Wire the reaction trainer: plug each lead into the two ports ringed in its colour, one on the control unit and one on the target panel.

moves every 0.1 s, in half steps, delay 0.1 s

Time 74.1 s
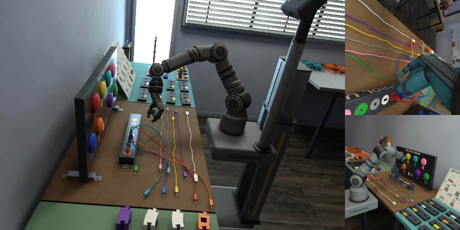C529 R498652521461592491569522431012t513522605i513556605m505537560e566581570

R571510590544480471500
R571510588542480471500
R571510588542480471500
R571510588542480471500m500499501
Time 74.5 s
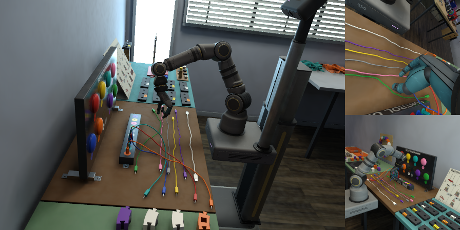C529 R509654535475596509579526445012t513522605i513556605m505537562e569578568

R571510590542480471500
R571510590542480471500
R571510590542480471500
R571510588542480471500
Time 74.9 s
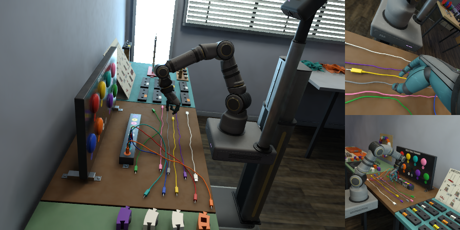C529 R521655549487595528588524459012t513522605i513556605m505536562e572576566

R571510588542478473500
R571512588542478473500
R571514588544480473500
R566520583544480471500
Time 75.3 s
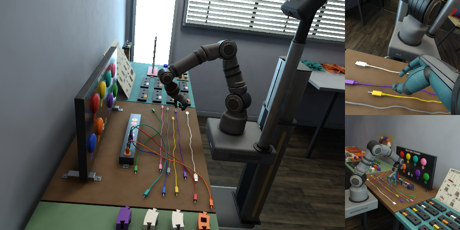C529 R532657563496588547595518474012t513522605i513556605m505536562e574575564

R559530576542480471500
R545548563542480473500
R533564553539480475500
R519568538535482478500
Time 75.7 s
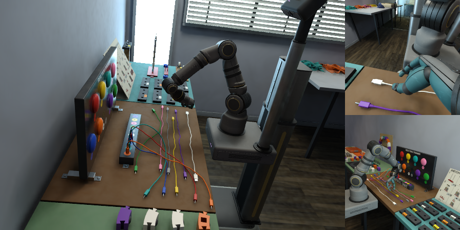C529 R541661576502575566599508487012t513522605i513556605m505536562e570578566

R510562524528486483500
R504542513
R501522504509496496500
R502508502
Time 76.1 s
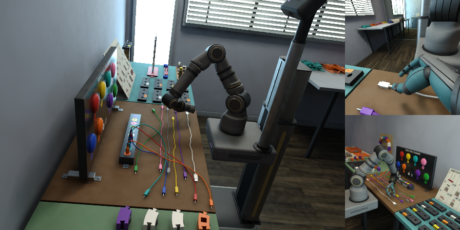C529 R543670580503565576600501495012t513522605i513556605m505536562e561584568

hold
hold
hold
R501516516
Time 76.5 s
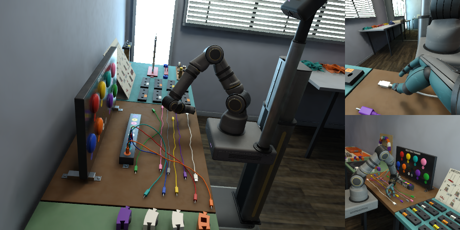C529 R543671580503564577600500495012t513522605i513556605m505536562e561584568

R502530533500502500500
R504540543
R502540545
R503534539
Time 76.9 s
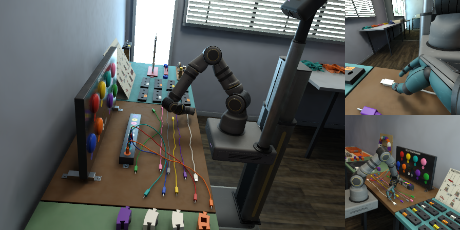C529 R544676585504564577600500494012t513522605i513556605m505536562e559587570

R502528535
R502518523
hold
hold
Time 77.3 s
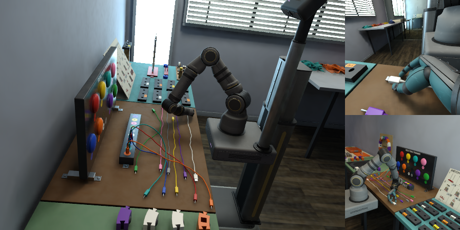C529 R544679590504564577600500494012t513522605i513556605m505536562e558589572

Rt500504500i500498500
Rt499506500i500496500
hold
Rt499506500i500495500
Rt499506499i500495500
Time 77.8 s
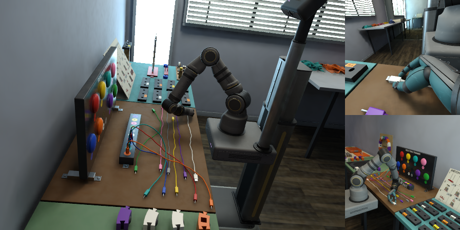C529 R544679590504564577600500495006t514526605i513554605m505536562e558589572

Rt499504498i500497499
Rt500508497i501493497m500500498
Rt501512496i502488496m500500497
Ri502488496
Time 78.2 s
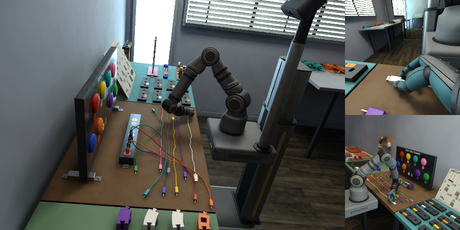C529 R544679590504564577600500495004t514528604i513552605m505536562e558589572

Rt500508498i501492498m500500497
Rt499505499i500496499m500500497
hold
Rm500500497
Rt500507498i501494498
Rt500508498i501493498m500500498
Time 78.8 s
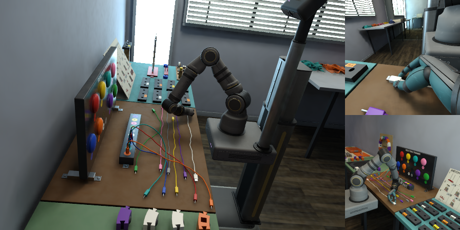C529 R544679590504564577600500495004t514528605i513552605m505536556e558589572

R500496500t500510497i501491497m500501498
R497476495t500506498i501495499
R492454488498502500500t500505498
R482438474493508507500
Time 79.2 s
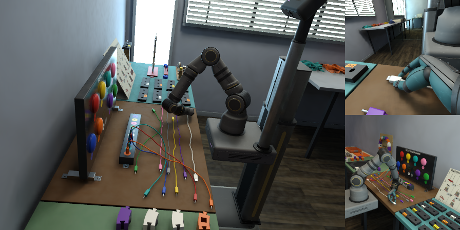C529 R544677589504564577600500495004t513528604i513553605m505537554e559587572

R472436464485516516500m500500501
R460440452478522522500e542466492
R451444444473526527500
R444448439470528529500
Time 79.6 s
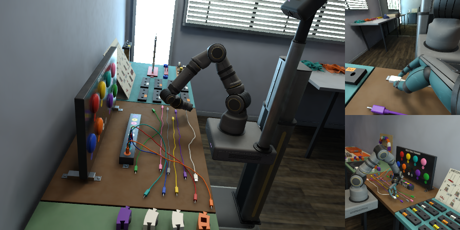C529 R539668582504572570598509484005t513528604i513553605m505537555e565581570

R443452437470528531500
R443456435470528531500t501506499i501494498
R441460432470528531500t501508498i501492497m500500499
R441466432470530529500t501509498i501491497
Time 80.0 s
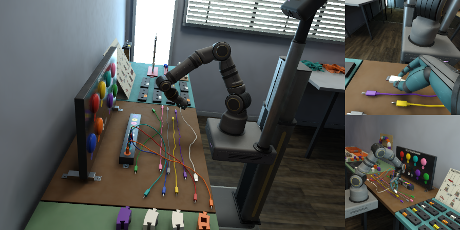C529 R530661572501582557592521467004t514528604i513552605m505537555e569579568

R440472430470530529500t500505499i500495499
R440480428470530529500t500506498
R440484428470528531500t500505499
R440486426470528531500t501506498i501494498
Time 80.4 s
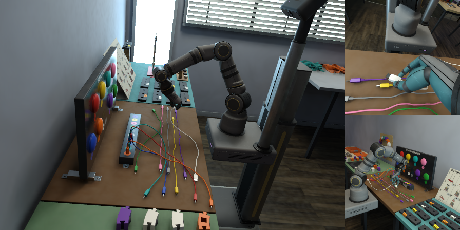C529 R521657560496590543582528450004t513528604i513553605m505537554e569579568

R440488428470528531500t501507498i501492497
R440488426470530531500t501509497i501491497m500500499
R440490426470530531500t501510497i502490497
R440488426470530531500t501511497i502490497
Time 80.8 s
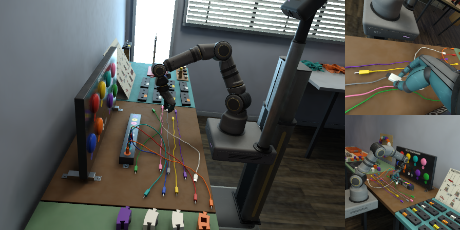C529 R511656548486594530567531433004t514528604i513552605m505537553e569579568

R440490426470528531500t501512496i502489496
R440490426468528531500
R440490426468528531500
R440490426470528531500
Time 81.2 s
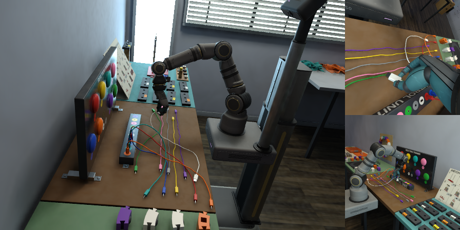C529 R501654536474595518551529419004t514529604i513552605m505537553e569579568

R440490426470530531500
R442490426470530531500
R442490426470530531500
R442492426470528531500
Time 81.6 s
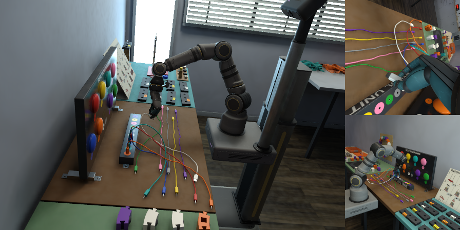C529 R492653524461592508533522408003t514529604i513552605m505537553e569579568

R440494426470528533500
R444502431470528533500
R446512441470528531500
R451532458470528529500
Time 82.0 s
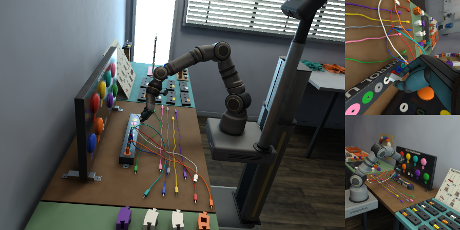C529 R482652513447585501515511402003t514529604i513552605m505537553e567580569

R456550476473526527500
R467558490480520521500
R480554498487512514500
R490536500
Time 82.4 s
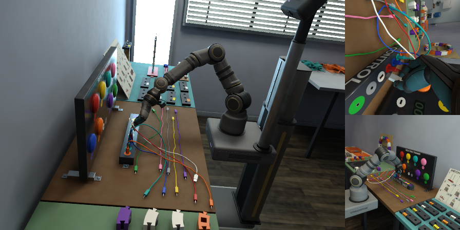C529 R476660510437578498503500400003t514529604i513552605m505537553e561586575

Rt501507498i501492498m500501499
R500508500500500502500t500504499i500495499m500501500
Rm500500501
Rt501504499m500499502
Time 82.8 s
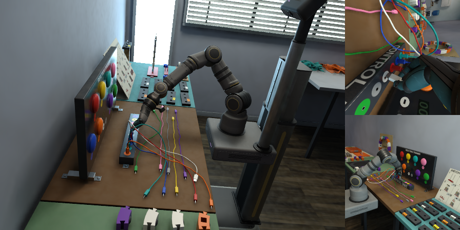C529 R476662509436577498502499400005t514528604i513553605m505538553e560588576

hold
hold
R500500502499500506500
R502502500499502514500
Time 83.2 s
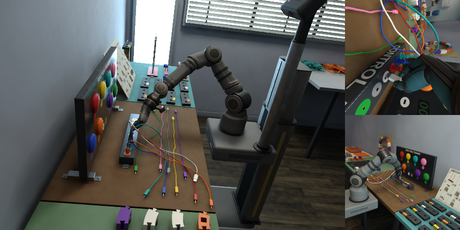C529 R476662509435576498502499400004t514528605i513553605m506537554e560589576

R504502501498502524500
R504502499498502532500
R504502501497502538500
R504502501499504538500
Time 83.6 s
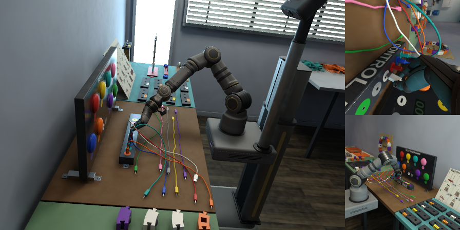C529 R476663509425566498501499400004t514528605i513553605m506537554e560593583

R504500501498504534500
R504498499499502526500
hold
R500500500499500508500
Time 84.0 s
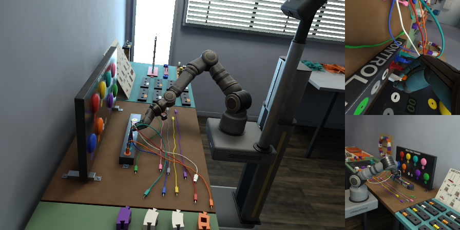C529 R476662509415553499500498400004t514528605i513553605m506537554e559599589

R500500500
hold
Rt499505499m500500501
hold
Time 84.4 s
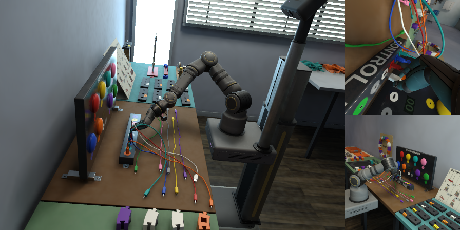C529 R476662509415552498500498400004t514528605i513553605m506537554e559600590

R500500500502500500500
R500502500505500507500
R502506498506498511500
R503506496506498511500
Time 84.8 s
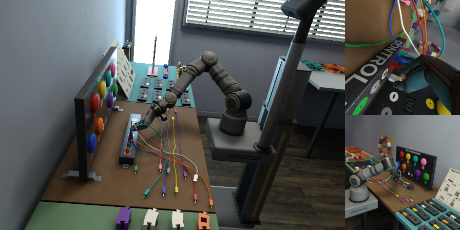C529 R476663509414550499500499400004t513528605i513553605m506537555e559600590

R502508498
R500508498
R500508500
R500508502
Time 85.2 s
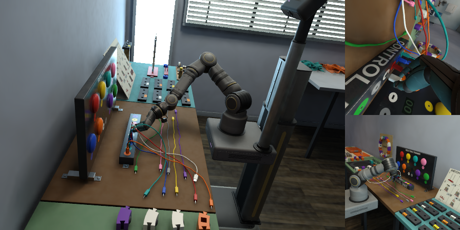C529 R476664509412547499501501400004t513528605i513553605m506537555e558601590

hold
hold
Rt502506498i501493498
Rt502508498i501492498m500500499
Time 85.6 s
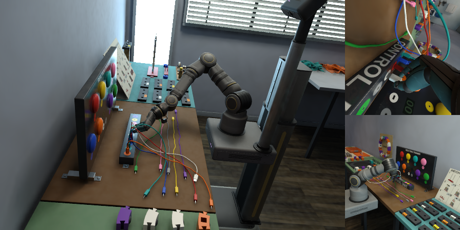C529 R477664509412547499501501400004t512528605i513553605m506537555e558602590

Rt503509497i502491497m500501499
Rt503510497i502490497m500501498
Rt503511496i502489496
Rt502514495i502486495
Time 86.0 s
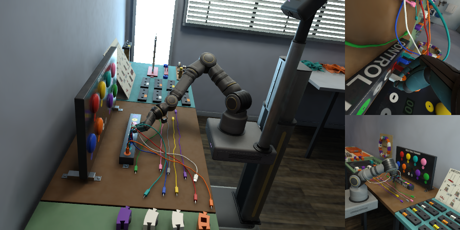C529 R477664509412547499501501400004t513529604i513552605m506538553e558602590

R500506502506500499500t504522490i504478490
R499508504510500500500t504526488i505475488
R499512506514500501500
R499514508512500500500i505474488
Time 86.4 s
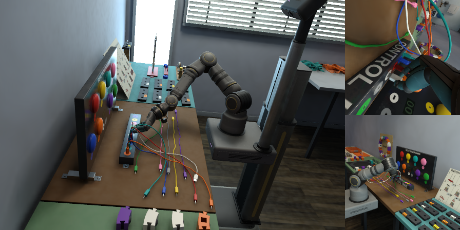C529 R477665509412547501501505400003t513530604i513552605m506538553e558600588

R498516510
Ri505475488
R496514509502502498500
hold
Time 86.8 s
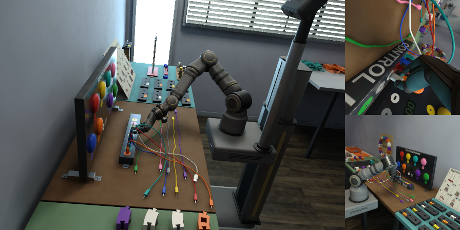C529 R477666510411546502502508400002t512530604i513553605m506538553e558599587

hold
hold
R495516507t506527487i506470484
R493522507t507529485i507467482
Ri507467481
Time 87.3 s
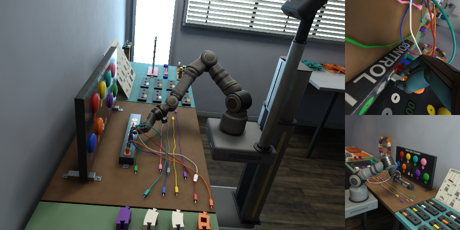C529 R477667510411546503501508400002t512531604i513553605m506538553e558599587

Rt507530484
Ri507468482
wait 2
R495504507t504516494i503482493
R497498508t500499500i500499500
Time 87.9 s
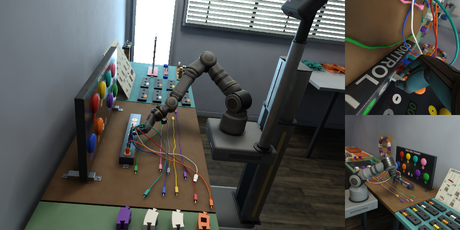C529 R477667510411546503501508400002t511531603i513553605m506538553e557600587

R501490506i500501500
R509484506i500499500
R528472503502500498500t500499500i500499499
R549464501505498495500t500499500
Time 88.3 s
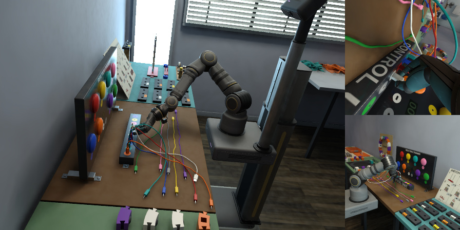C529 R477666510412547503501509400005t511530603i512557606m506538553e559597587

R563460499513492486500i501498499
R567460500520486477500t500496500i500499500m500499503
R562464507528482471500t501496501i500498501m500499506
R554470516530480467500t501496501m500499506
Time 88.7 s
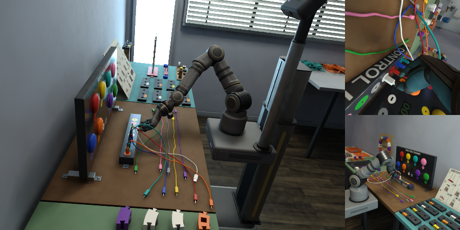C529 R486660510415553503506515401006t511528603i513555605m506537554e570584581

R545480533531480465500i500499500m500500506
R534486547531480465500e551456446
R527492562533480465500t501499500
R522494567533480465500m500500502
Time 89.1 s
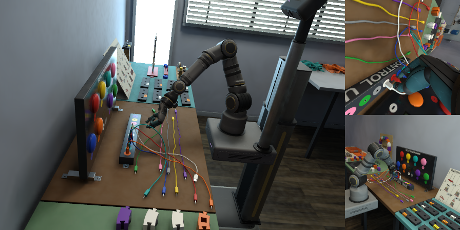C529 R494657515426567504520529406008t512525604i513554605m506537561e578576572

R519496571533480465500
R519498573531480465500
R519498575533480465500
R519500575533480465500
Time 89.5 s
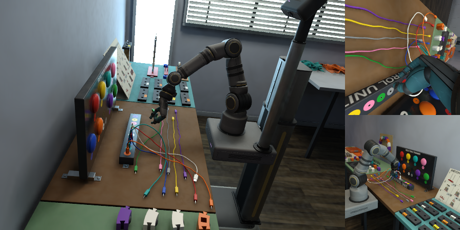C529 R497657526438578509537539416008t513525604i513554605m506536563e579574568

R519500575533480465500
R519500575533480465500
R519500575533480465500
R519500573533480465500
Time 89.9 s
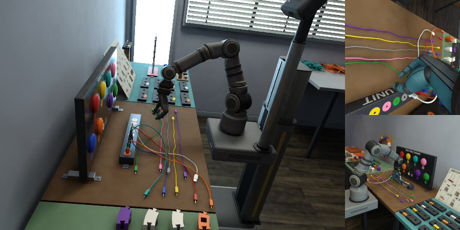C529 R501657538451586517553544428008t513525604i513554605m506537563e576576569

R519500573533480465500
R519500573533480465500
R517500572533480465500
R518500570533480465500
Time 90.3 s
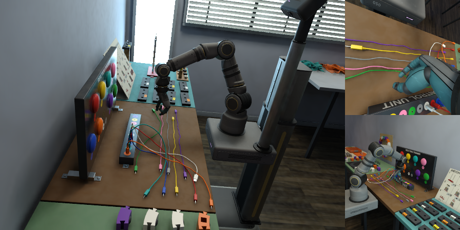C529 R504658549465590528569544442008t513525604i513554605m506537563e571578570

R518502570532480467500
R519502571532480467500
R519502571532480467500
R519502571533480465500
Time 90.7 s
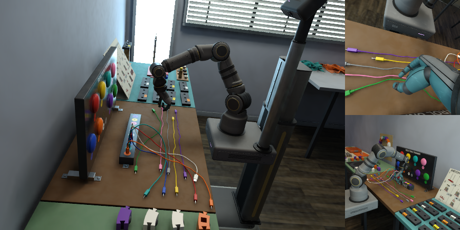C529 R508658561477589540582540458008t513525604i513554605m506537563e566582570

R519502571533480465500
R519504571533480465500
R518510566533480465500
R515516560533480465500
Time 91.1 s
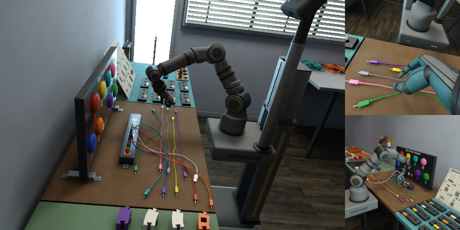C529 R511658572488584553592530473008t513525604i513554605m506537563e561585570

R513526553533480465500
R510536545532480467500
R508548536530480467500
R505556527530480469500
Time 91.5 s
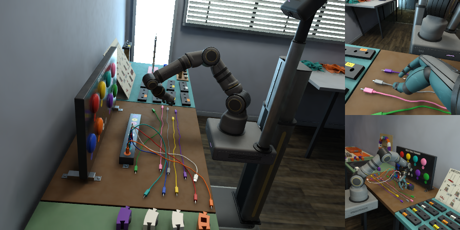C529 R513662581497575566598515488008t513525604i513554605m506537563e555591570

R502552521525482472500
R502544513520486477500
R501528508
R499516504507496493500
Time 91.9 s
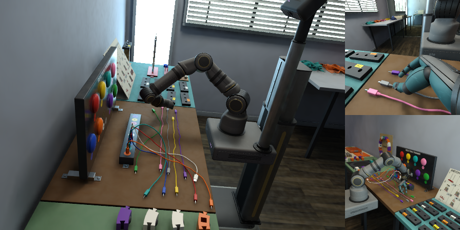C529 R514670584501566575600502498008t513525604i513554605m506537563e548598568

R500506502
hold
hold
R503514519500504500500
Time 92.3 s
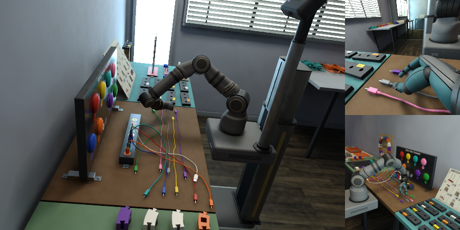C529 R514671584501564577600500499008t513525604i513554605m506537563e547599568

R508528536500506500500
R509538549500508500500
R507538548500508500500
R505534542
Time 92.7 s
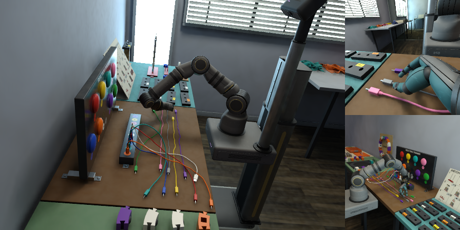C529 R515675589503564577600500496008t513525604i513554605m506537563e547601571

R504528533
R502518523
R501510514
hold
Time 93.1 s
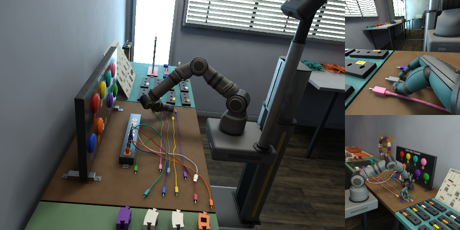C529 R516679594505564577600500494008t513525604i513554605m506537563e546603572

Rt500502500i500498500
Rt499504500i500496500
hold
Rt499504500i500495500
